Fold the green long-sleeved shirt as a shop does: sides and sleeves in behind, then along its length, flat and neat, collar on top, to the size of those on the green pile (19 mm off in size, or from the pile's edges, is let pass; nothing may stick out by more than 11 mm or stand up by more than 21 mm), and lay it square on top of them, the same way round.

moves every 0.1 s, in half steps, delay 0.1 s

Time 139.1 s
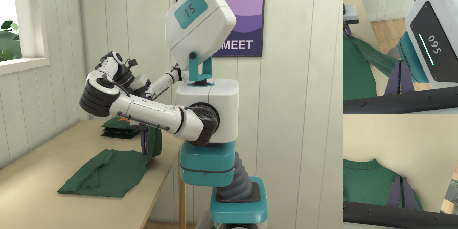C515 R468646619500600500598500481006e513555674 L484584549552581527583460460003e454544459

L458514485500490510500
L458516485500492510500
L460516487500492508500e510502480
L459516489500490508500
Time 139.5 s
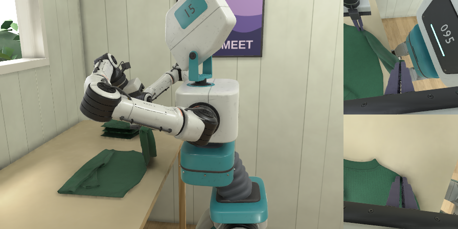C515 R468646619500600500598500481006e513555674 L475587546545584531588466466003e455546453

L459516491500490510500
L459518491498490510500
L459518493496484507500
L457518493492478507500
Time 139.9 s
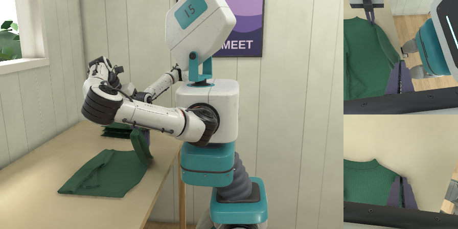C515 R468646619500600500598500481006e513556674 L468590544537587533592471472003e457547450

L456518495490474506500
L456520497490474506500e507488497
L454520494490474508500
L454520496490474508500
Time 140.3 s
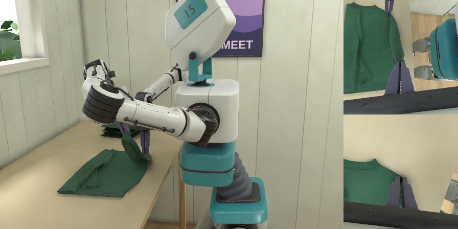C515 R468646619500600500598500481006e513556674 L456595543526591533596475494003e458546448

L455522499490476506500
L456524497490476506500
L458526497490474506500
L458526497490474506500
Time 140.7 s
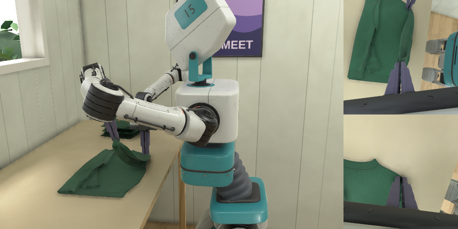C515 R468646619500600500598500481006e513555674 L446600542516594530597479514003e458545450

L457530499493474503500e496496509
L459536499494474499500e494500511
L459542501495476497500e489508514
L459546501495476495500e486512517
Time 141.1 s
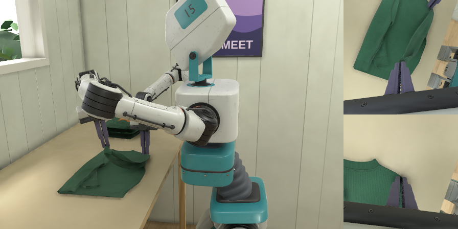C515 R468646619500600500598500481006e513555674 L437608542510596528592481534003e457545452

L459548501495476495500
L463550500495474497500
L467548501493474496500
L471544500495476495500
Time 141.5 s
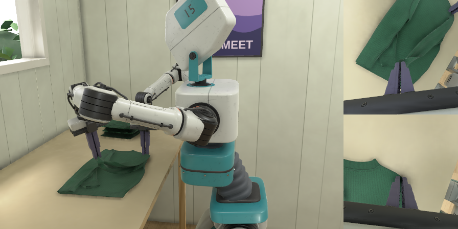C515 R468646619500600500598500481006e513555674 L429619542509596525583479552003e453548456

L476540499497484495500
L480536500501490494500
L484534501501492494500e493516505
L486532499501492494500e495512505
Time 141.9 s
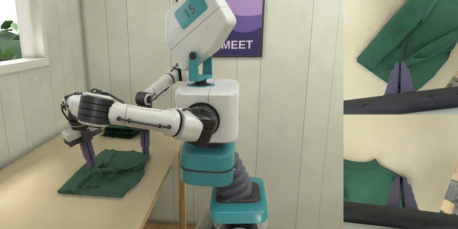C515 R468646619500600500598500481006e513555674 L424627542510596524576477561003e451552459

L486532499502492492500
L488530499504494493500
L492528500503494495500
L494524499501492494500
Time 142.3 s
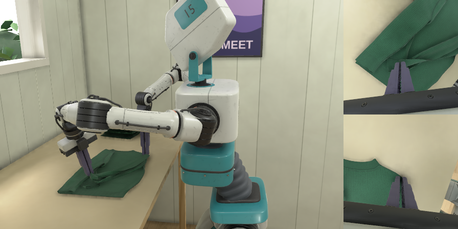C515 R468646619500600500598500481006e513556674 L421635542515595527571471564003e449556460

L496516499
hold
hold
hold
hold
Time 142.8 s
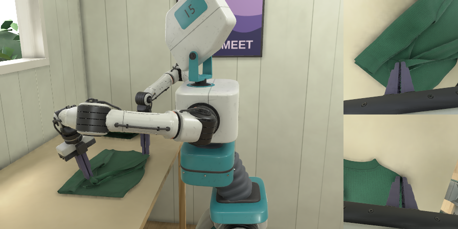C515 R468646619500600500598500481006e513556674 L420637541516595528568469566003e448559460

R500486500500496500503
R500472500500490500504
R500468500498488500500
R500472498498488500508
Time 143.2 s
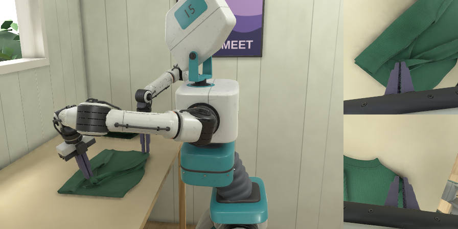C515 R468642619500600500599500486010e514555675 L420637541516595528568469566003e448559460

R498478491500480500500
R494482480502470500508
R489482465500466500500
R485484454500466500509
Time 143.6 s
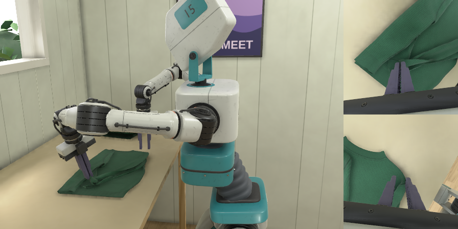C515 R467637616500600500600500504026e514553674 L420637541516595528568469566003e448559460

R482486443500468500500e448476464
R481488435500468500508e444474457
R480488430500466500500e442480455
R478488430498466500509e443486451
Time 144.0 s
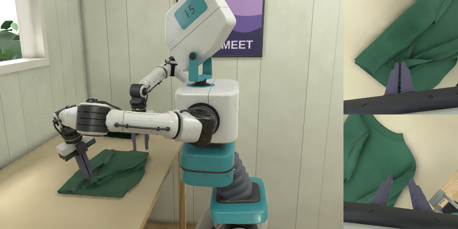C515 R463634603500600500596500530043e503548666 L420637541516595528568469566003e448559460

R478490432498466500500
R479494436500466502508
R483496445500468500500
R483498453498468500503
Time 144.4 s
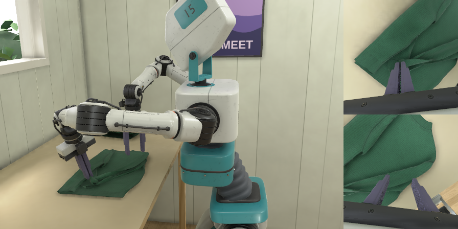C515 R459632588500600500584500554060e491546655 L420637541516595528568469566003e448559460

R486506462498474502500
R488514471500480502504
R487522473500482500500
R489530475498482500503
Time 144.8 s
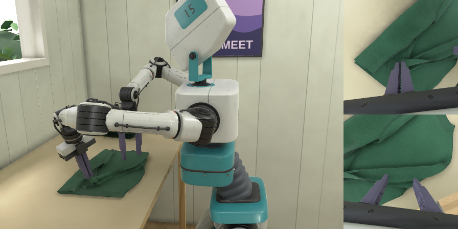C515 R456634580500600500572500569067e484547648 L420637541516595528568469566003e448559460

R491530484500480502500
R494528490500482502500
R497524493500490500500e493508494
R500520498e495504495
